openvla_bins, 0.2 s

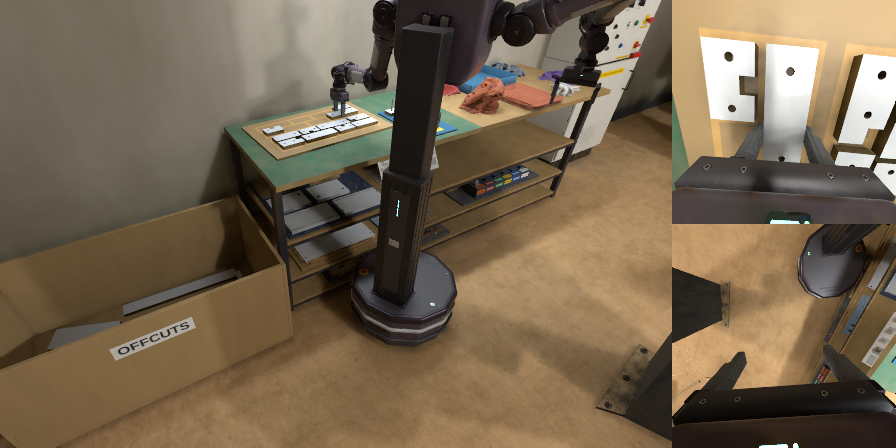R 847 -434 1383, 0 80 61, -82 -35 46, 110. L 18 -590 2031, 0 80 60, 55 50 -66, 54. Base. Camera 1635, 0 -79 -61

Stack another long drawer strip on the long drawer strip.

128 128 128 128 128 128 255 128 120 122 128 128 128 102 128 128 128
